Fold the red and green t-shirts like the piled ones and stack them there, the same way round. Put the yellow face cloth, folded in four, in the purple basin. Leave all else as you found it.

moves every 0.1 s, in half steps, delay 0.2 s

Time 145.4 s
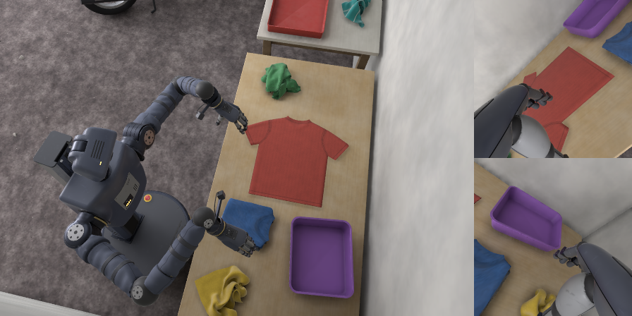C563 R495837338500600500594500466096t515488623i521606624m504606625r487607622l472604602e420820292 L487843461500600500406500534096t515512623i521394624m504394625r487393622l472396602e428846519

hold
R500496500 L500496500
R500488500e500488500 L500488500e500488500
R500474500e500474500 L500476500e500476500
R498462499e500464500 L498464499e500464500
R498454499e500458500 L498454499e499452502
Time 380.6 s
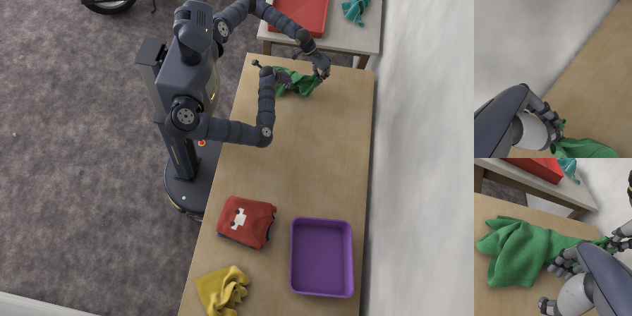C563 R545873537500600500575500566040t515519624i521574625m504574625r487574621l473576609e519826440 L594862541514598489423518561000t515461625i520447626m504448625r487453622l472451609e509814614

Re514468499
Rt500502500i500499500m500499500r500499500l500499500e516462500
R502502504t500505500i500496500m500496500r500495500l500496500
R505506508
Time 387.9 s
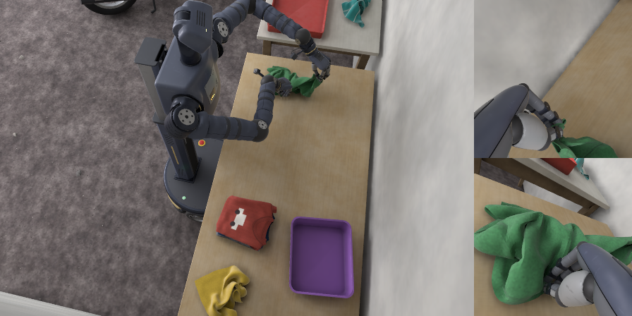C563 R549895545504600503575495566000t516541624i521554626m503550626r487547622l473549610e515831449 L593862541514598489423518561000t515461625i520447626m504448625r487453622l472451609e509814614

R501472494e497508494
R501470491e494514490
R500470488e491516488
R501472487500502500500e491516488
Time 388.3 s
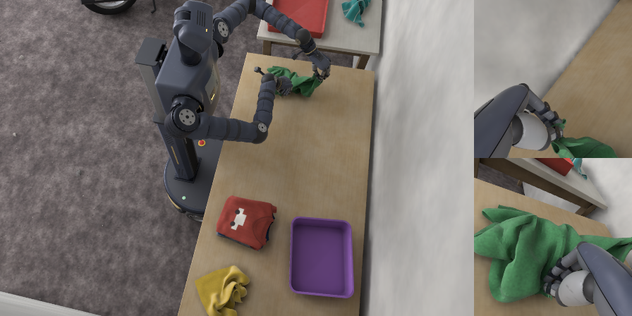C563 R549891544503600502576496565000t516542624i521554626m503549626r487547622l473549610e514833448 L594862541514598489423518561000t515461625i520447626m504448625r487453622l472451609e509814614

R501474482e496508486
R501474479500502500500
R501476479500504500500
R499482481
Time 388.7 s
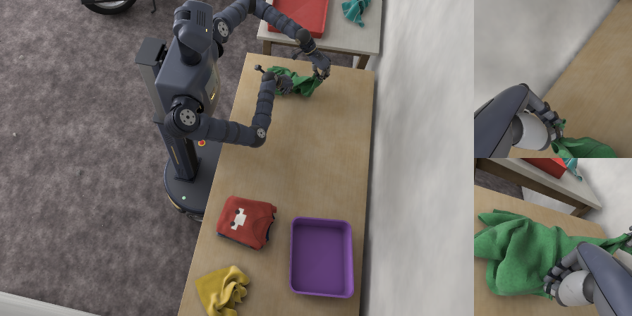C563 R549885541503600502576496564000t516542624i521554626m503549626r487547622l473549610e513836445 L593862541514598489423518561000t515461625i520447626m504448625r487453622l472451609e509813614

R499486486500502500500
R499490490
hold
R499498497
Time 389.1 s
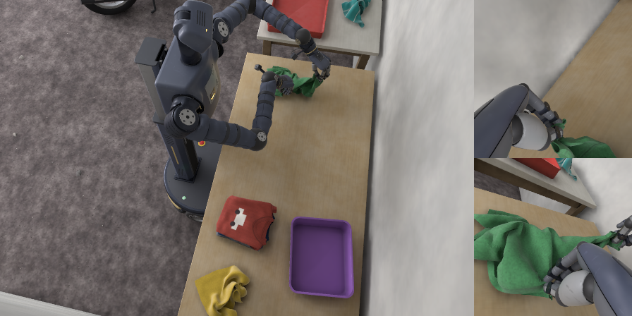C563 R549881538503600503578496563000t516542624i521554626m503549626r487547622l473549610e513835441 L594862541514598489423518561000t515461625i520447626m504448625r487453622l472451609e509813614

hold
R500500500
hold
hold
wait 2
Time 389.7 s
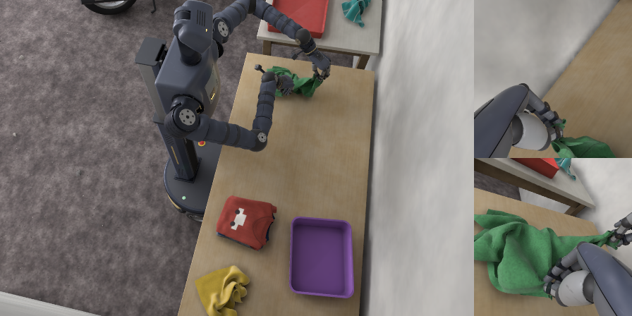C563 R549880537503600502578496563000t516542624i521554626m503549626r487547622l473549610e514835440 L594862541514598489423518561000t515461625i520447626m504448625r487453622l472451609e509813614

R502494489500502500500 L501496498
R502488478501502498500 L502490497
R505482464 L503484495498500499500
R508476451502502497500 L503482490
R510470443502502497500 L506478490499500497500
R511466437502502497500 L507474488498500496500
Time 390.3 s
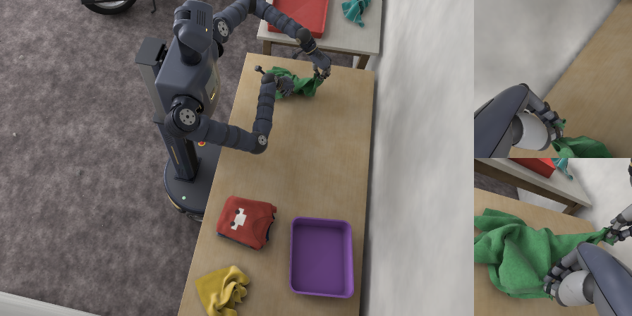C563 R550878532504600503578495562000t516542624i521554626m503549626r487547622l473549610e514835436 L594860540514598489423518561000t515461625i520447626m504448625r487453622l472451609e510813614

R511466434503502495500e503484432 L505472487
R511466434505502496500 L505472487497500498500
R512464435505500496500 L505472487498500496500
R512462435503500495500 L504472486498500496500
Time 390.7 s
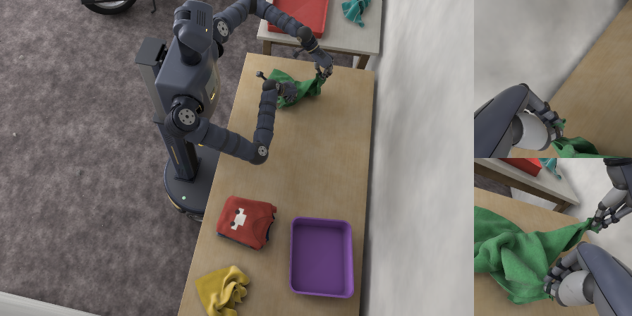C563 R552871519507600505579491561000t516542624i521554626m503549626r487547622l473549610e514833423 L595855538516598487423520560000t515461625i520447627m504448625r487453622l472451609e511813613

R512462435503502495500 L502472485498500496500
R514464436503502495500 L502472485498500496500
R515464439503500495500 L502470485498500496500
R515462439505500496500 L502470485498500496500
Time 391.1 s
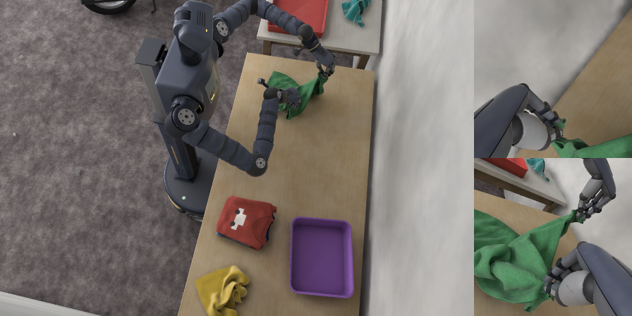C563 R555863505511599508579486560000t515542624i521554626m503549626r487547622l473549610e512830408 L596849535518597485423523560000t515461625i520447627m504448625r487453622l472451609e512814613

R516460437505500496500 L502472485498500496500
R516460437503500495500e481470442 L501472482498500496500
R515462439503500495500e479470446 L499472481498500496500
R517460440506500494500e475474448 L499472481496498495500
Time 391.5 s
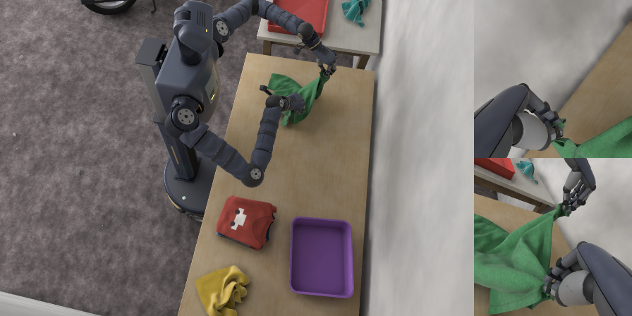C563 R558854492515598511579481559000t515542624i521554626m503549626r487547622l473549610e508826396 L597843532521596484424527559000t515461625i520447627m504447625r487453622l472451609e514814612

R518460438506500494500e470476448 L501470479496498495500
R519460439504500493500e472474453 L499470478496498495500
R519460439504500493500 L497470477496498495500
R518460441506500494500 L497472477496498495500
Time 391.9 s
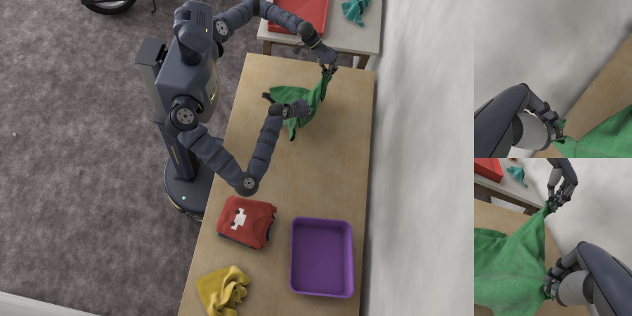C563 R562846479520597514578476558000t515542624i521554626m503549626r487547622l473549610e502820384 L597836527524595481424531558000t515461625i520446627m504447626r487453622l472451609e516814610

R518458441506500494500 L498470476496498495500
R521458440506500494500 L499470474497498494500
R521458440506500494500 L497470473497498494500
R520458442505500491500 L496470475496496495500
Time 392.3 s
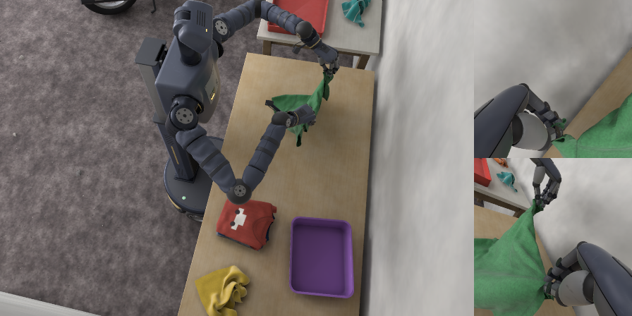C563 R566837466524595518576470557000t515543624i521554626m503549626r487547622l473549610e496814375 L597830522528594479425535556000t515461625i520446627m504447626r487453622l472451609e518815608

R520458442505500491500 L496470475496496495500
R522456443507500492500 L496470472497496494500
R523456441507500492500 L494470471497496494500
R524458444507500492500 L494470471497498494500
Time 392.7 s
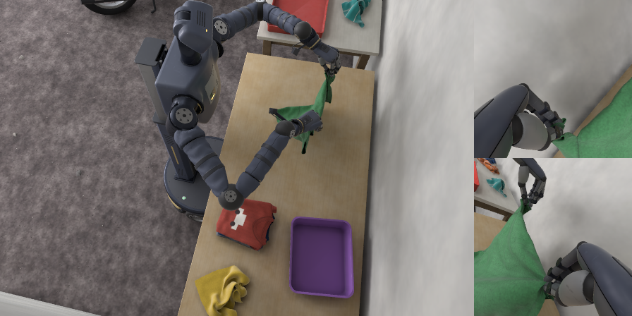C563 R571828453530593522574463556000t515543624i521554626m503549626r487547622l473549610e489810368 L596823516532592477425540553000t515461625i520446627m504447626r487453622l472451609e522816605

R520460449504500493500 L495474474496498495500
R518464457504502493500 L495476476496496495500i498524489
R514474469505502496500 L497482482
R510484478504500498500 L496488486498498496500
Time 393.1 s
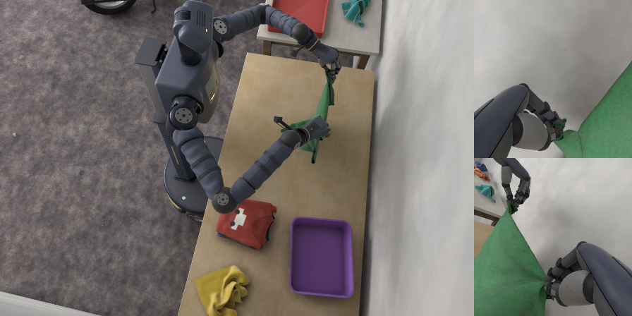C563 R575819443534590526572457554000t515543624i521554626m503549626r487547622l473549610e484806365 L595818511536590476426544550000t515461625i520446627m504447626r487453622l472451609e526817600

R504490489
hold
R499500502
hold
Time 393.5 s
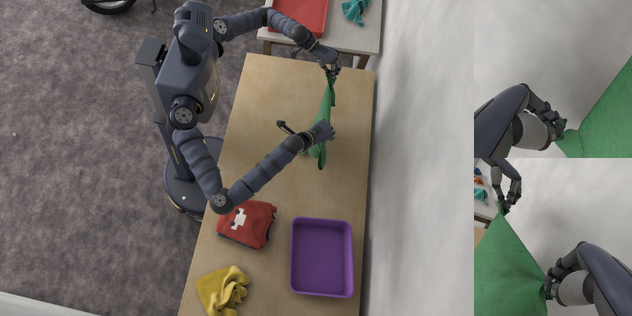C563 R578814436537588528571453553000t515543624i521554626m503549626r487547622l473549610e482805364 L595814507539588474426547548000t516461625i522447627m504447626r487453622l472451609e528818598

hold
hold
hold
hold
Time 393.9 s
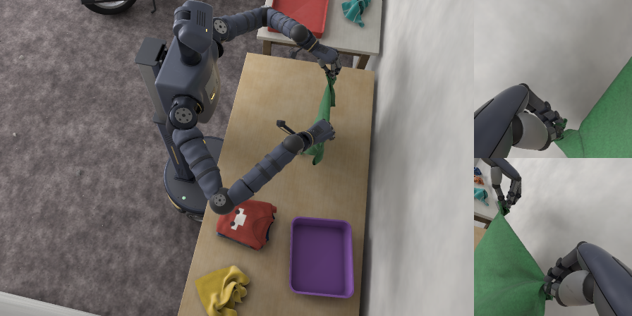C563 R578814436537589528571453553000t515543624i521554626m503549626r487547622l473549610e482805364 L595814507540588474426547548000t516461625i522447627m504447626r487453622l472451609e528818598

hold
R500496500e498488496 L500496500
R500488500e499482497 L500488500e501482503
R498474499e498476499 L500476500e501470503
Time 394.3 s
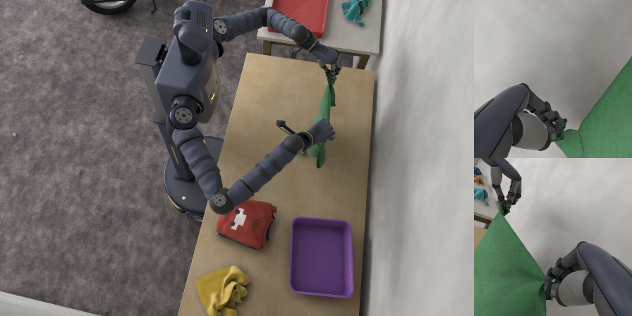C563 R578814436537589528571454553000t515543624i521554626m503549626r487547622l473549610e482805364 L595814507539588474426547548000t516461625i522447627m504447626r487453622l472451609e528818598

R498466499e498468499 L497464501e500464500
R500456500e500460500 L497456501e501460498
R500448500e502454501 L498448499e504456498
R500450500e500456500 L500452500e504456498
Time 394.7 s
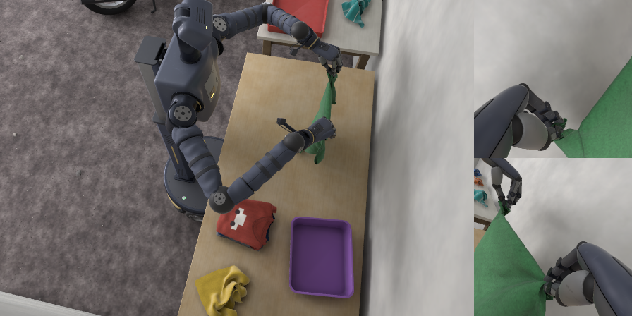C563 R578809436537589528571454553000t515543624i521554626m503549626r487547622l473549610e482800363 L595809507540588474426547548000t516461625i522447627m504447626r487453622l472451609e528813598

R500458500e500460500 L500460500e500460500
R500460500e500462500 L500462500e500460500
R500462500e498462499 L500462500e500460500
R498460499e498462499 L500460500e500460500
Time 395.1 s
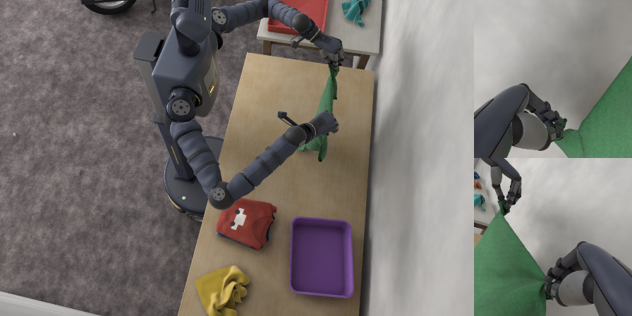C563 R578800436537589528571453553000t515543624i521554626m503549626r487547622l473549610e483790363 L595800507539588474426547548000t516461625i522447627m504447626r487453622l472451609e529803598

R498462499e498460499 L499460502e500460500
R500464500e498462499 L499462502e500462500
R500464500e500464500 L500464500e500464500
R500460500e500464500 L500462500e501462498
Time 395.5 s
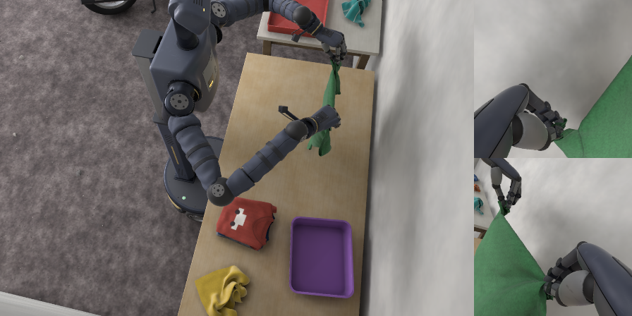C563 R578790436537589528571454553000t515543624i521554626m503549626r487547622l473549610e483782363 L595791507539588474426547548000t516461625i522447627m504447626r487453622l472451609e529795598

R500462500e500464500 L500462500e500462500
R499462502e500462500 L498462499e500462500
R499462502e498462499 L498462499e500462500
R498462499e498462499 L500462500e500462500
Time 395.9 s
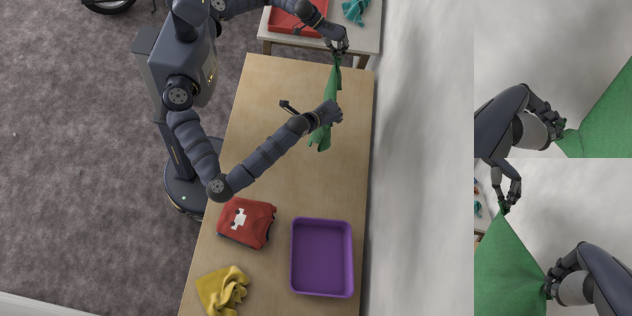C563 R578782436537589528571454553000t515543624i521554626m503549626r487547622l473549610e483774363 L595782507539588474426547548000t516461625i522447627m504447626r487453622l472451609e529787598

R498464499e498464499 L500462500e500464500
R500464500e498464499 L500464500e500464500
R500464500e500464500 L499464502e500464500
R500466500e500466500 L499466502e498466499
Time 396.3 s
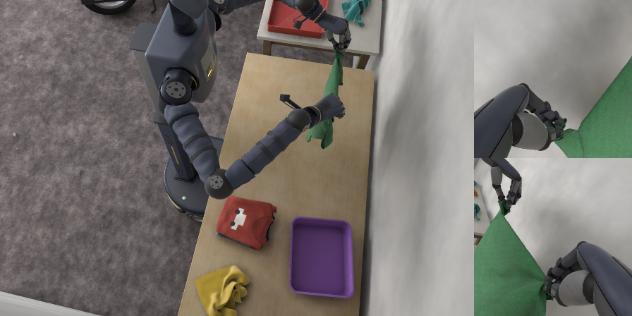C563 R578774436537589528571454553000t515543624i521554626m503549626r487547622l473549610e483766363 L595774507540588474426547548000t516461625i522447627m504447626r487453622l472451609e529778598

R500474500e496466500 L500474500e495466501
R500484500e496478500 L498486499e496476502
Le497494501
hold
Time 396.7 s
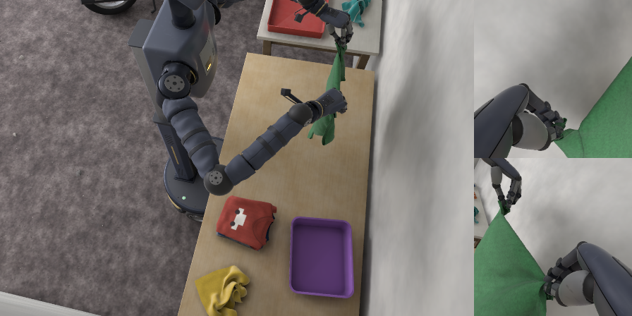C563 R578767436537589528571454553000t515543624i521554626m503549626r487547622l473549610e482758363 L595767507540588474426547548000t516461625i522447627m504447626r487453622l472451609e528771598

R500498500
hold
hold
hold
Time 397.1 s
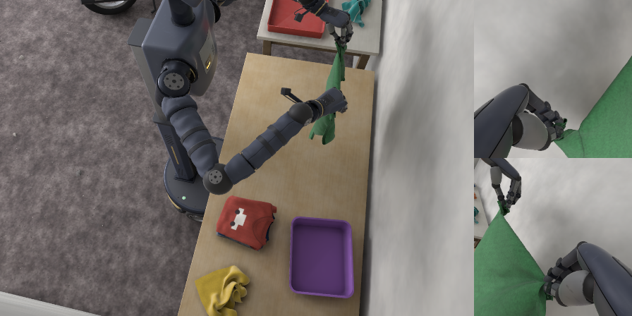C563 R578767436537589528571454553000t515543624i521554626m503549626r487547622l473549610e482757363 L595767507539588474426547548000t516461625i522447627m504447626r487453622l472451609e528770598

hold
L500498500
hold
hold
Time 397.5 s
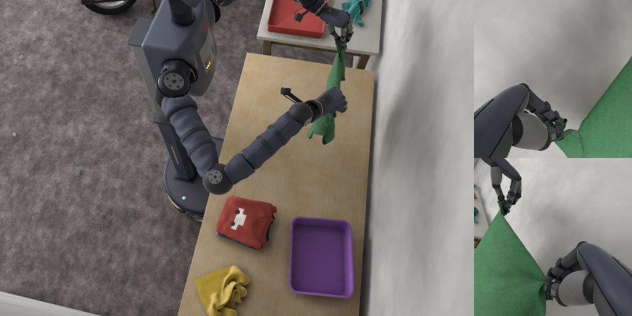C563 R578767436537589528571454553000t515543624i521554626m503549626r487547622l473549610e482757363 L595767507539588474426547548000t516461625i522447627m504447626r487453622l472451609e528770598

hold
hold
hold
hold
hold
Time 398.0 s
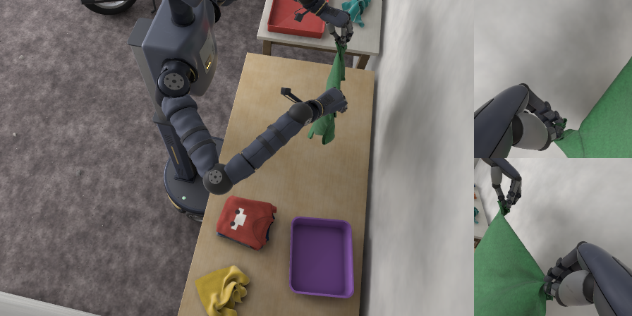C563 R578767436537589528571454553000t515543624i521554626m503549626r487547622l473549610e482757363 L595767507539588474426547548000t516461625i522447627m504447626r487453622l472451609e528770598

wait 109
R500504500e500506500 L500504500e502504501
R500518500e500520500 L500518500e502516501
R500534500e500536500 L500534500e500534500
R500546500e498544499 L500548500e497544501
R500554500e498548499 L500554500e496548502
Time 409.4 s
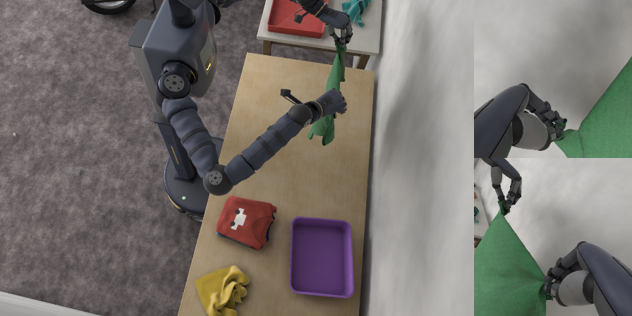C563 R578769436537589528571454553000t515543624i521554626m503549626r487547622l473549610e482759363 L595770507540588474426547548000t516461625i522447627m504447626r487453622l472451609e528772598

R500552500e498548499 L500552500e497546501
R498544499e498544499 L499544502e500544500
R498534499e500540500 L499534502e503540499
R500522500e502530501 L500522500e505530499
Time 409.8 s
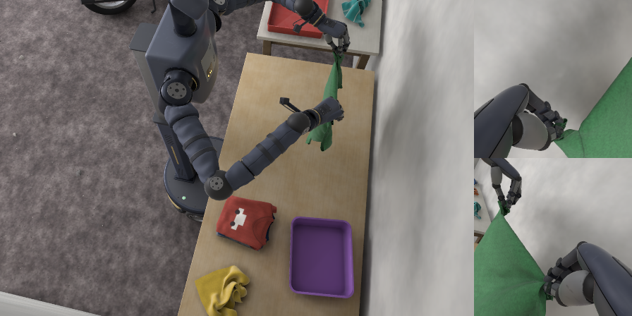C563 R578781436537589528571453553000t515543624i521554626m503549626r487547622l473549610e482769363 L595781507540588474426547548000t516461625i522447627m504447626r487453622l472451609e527782599

Le504514498
hold
L497498501
hold
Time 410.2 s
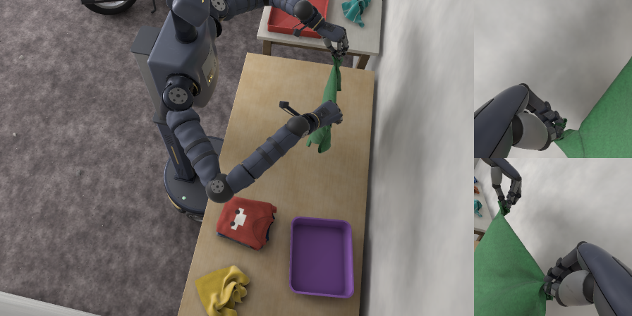C563 R578784436537589528571454553000t515543624i521554626m503549626r487547622l473549610e482775363 L595785507540588474426547548000t516461625i522447627m504447626r487453622l472451609e528788598

hold
hold
hold
hold
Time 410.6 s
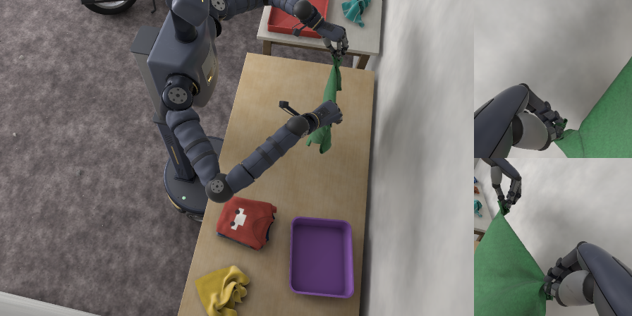C563 R578785436537589528571454553000t515543624i521554626m503549626r487547622l473549610e482775363 L595785507540588474426547548000t516461625i522447627m504447626r487453622l472451609e528788598

hold
hold
hold
hold
hold
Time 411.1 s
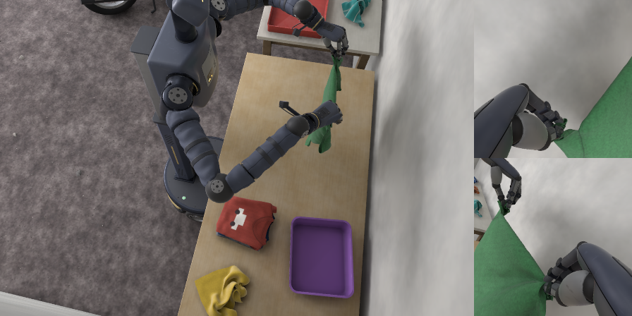C563 R578785436537589528571454553000t515543624i521554626m503549626r487547622l473549610e482775363 L595785507539588474426547548000t516461625i522447627m504447626r487453622l472451609e528788598

hold
hold
hold
hold
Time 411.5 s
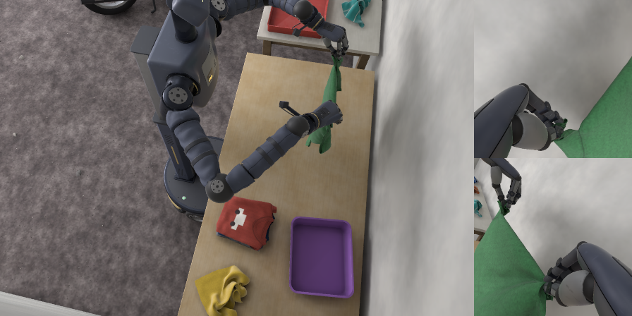C563 R578785436537589528571454553000t515543624i521554626m503549626r487547622l473549610e482775363 L595785507539588474426547548000t516461625i522447627m504447626r487453622l472451609e528788598

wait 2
R508498498501500498500 L508498498
R519498495502500497500 L521498496499500497500
R535498492503500495500 L535498492498500496500
R547498488504500493500 L546498490497500494500
R555498486504500493500 L553498489497502494500
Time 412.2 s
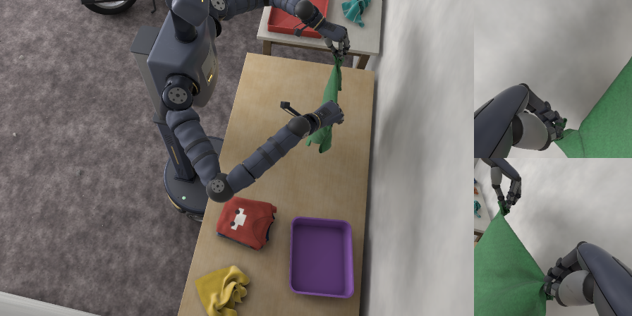C563 R580784436538588529570452553000t515543624i521554626m503549626r487547622l473549610e483775364 L597784507540588474426548548000t516461625i522447627m504447626r487453622l472451609e529788597

R559502486504500493500 L558502488495502492500
R565512485506500494500 L565510487495502492500
R565522485506500494500 L564522486497504494500
R546532490 L543534490498506496500
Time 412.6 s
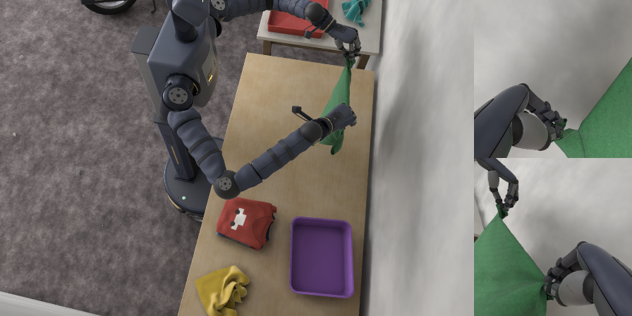C563 R590784433542585531568448552000t515543624i521554626m503549626r487547622l473549610e489778368 L606784504543586472428551547000t516461625i522447627m504447626r487453622l472451609e532790592

R516542496 L515542497498506499500
R482548503497500501500 L483548506500506500500
R460550509496500502500e470508480 L460550509503506502500
R452550511496502502500e465506477 L450550510502506504500
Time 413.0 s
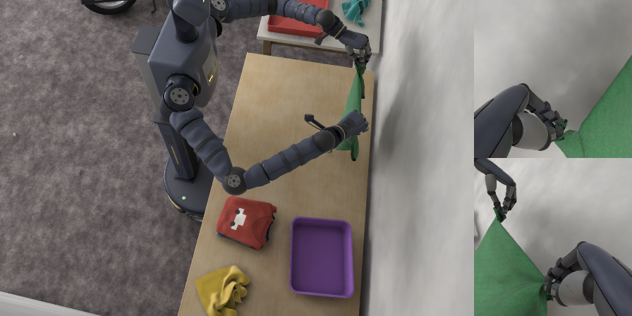C563 R602791431544583534567445550000t515543624i521554626m503549626r487547622l473549610e494783373 L618791502544584468432554549000t516461625i523447627m504447626r487453622l472451609e534793588

R452546511498500503500 L452546511502504504500
R452546511497500505500 L452544511504504505500
R450542510497500505500 L452542511504504505500
R446540512497500505500 L449540512504502505500
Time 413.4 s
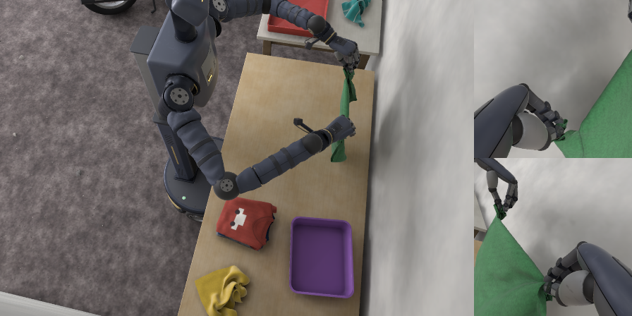C563 R592802433542585531568447551000t515543624i521554626m503549626r487547622l473549610e487785369 L608802504541585468433552552000t516461625i523447627m504447626r487453622l472451609e527796595

R445538514497500505500 L446538512502502504500
R446538512497500505500 L445538511501502505500
R447540511497500505500 L447540511503504506500
R449540512495498504500 L450540510504504505500
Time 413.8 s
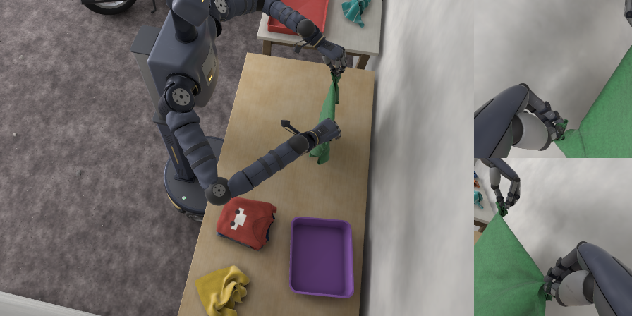C563 R583810435540587529570451552000t515543624i521554626m503549626r487547622l473549610e479787365 L599810506539587470432549555000t516461625i522447627m504447626r487453622l472451609e520797601

R452542511497500505500 L450540510504502505500
R451542513497500505500 L449540512504502505500
R449542512 L449542512504502505500
R449542512498500503500 L449542512502502504500e471490522
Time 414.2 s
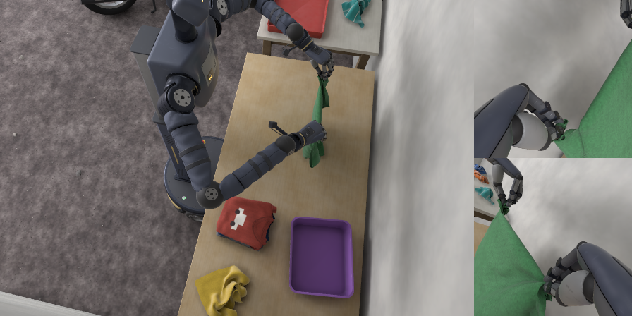C563 R570820438536589527571455554000t515543624i521554626m503549626r487547622l473549610e472790363 L586820509534589471432545558000t516461625i522447627m504447626r487453622l472451609e512798606

R450542510497500505500 L450542510502502504500e472492520
R452542511495500504500 L452542511504502505500
R452542511495500504500 L452542511504502505500
R452542511497500505500 L452544511504502505500
